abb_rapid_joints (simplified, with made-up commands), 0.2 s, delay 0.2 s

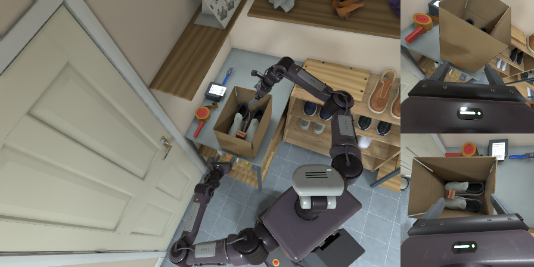R joints 83 48 -70 64 -74 5 -111, 673 -285 1195, 37 38 -85, 61 -79 -9, 110. L joints 57 60 -81 114 -22 -8 -94, 515 56 1093, 46 -68 -57, -69 -68 25, 85. Torso joints 903. Base. Camera 46 197 2394, 47 -8 -88, -56 -79 -23
T_ROB_R: MoveAbsJ [83.5,48.0,-69.9,64.3,-74.1,5.4,-110.7], v10, fine, tool0;
T_ROB_R: g_MoveTo 109.7;
T_ROB_L: MoveAbsJ [57.0,59.9,-80.9,114.1,-21.9,-8.5,-94.2], v10, fine, tool0;
T_ROB_L: g_MoveTo 84.8;
Set_torso [902.9];
Set_base [0.0,0.0,0.0];

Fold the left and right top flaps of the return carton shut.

T_ROB_R: MoveAbsJ [86.8,33.9,-77.5,40.3,-74.4,2.4,-113.1], v500, fine, tool0;
T_ROB_L: MoveAbsJ [66.0,45.8,-82.6,101.2,-32.6,-4.9,-107.2], v300, fine, tool0;
